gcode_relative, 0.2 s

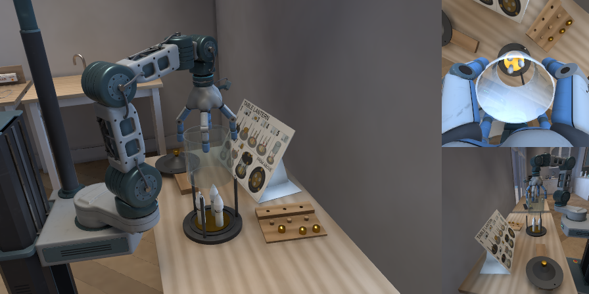R 401 51 339, 0 0 -100, -16 -99 0, 141, tips 0 -80 158, 80 0 158, 0 80 158, -81 0 158. Base. Camera 307 -974 785, 12 90 -43, 99 -15 -5

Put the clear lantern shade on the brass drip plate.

G91 G1 X-1.3 Y3.1 Z-47.8 A0.0 B0.0 C0.0 S126.6
M100 (middle) -1.0 -0.2 0.1
